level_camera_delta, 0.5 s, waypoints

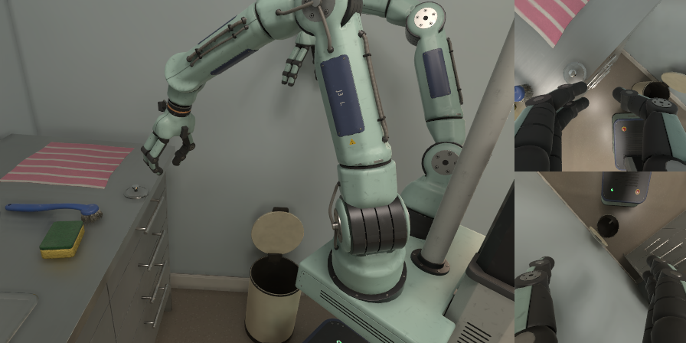R 192 236 1240, 0 100 0, -71 0 -71, 152, tips 0 -92 177, 15 90 178, -15 90 178. L -221 431 854, -25 95 21, 69 2 72, 42, tips 0 33 176, 15 -32 178, -15 -31 178. Camera 1442, 4 46 89, 100 -9 0

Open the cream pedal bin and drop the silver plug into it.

R500500500500500500500 L427519482492508508501t500500500i500499500m500500500
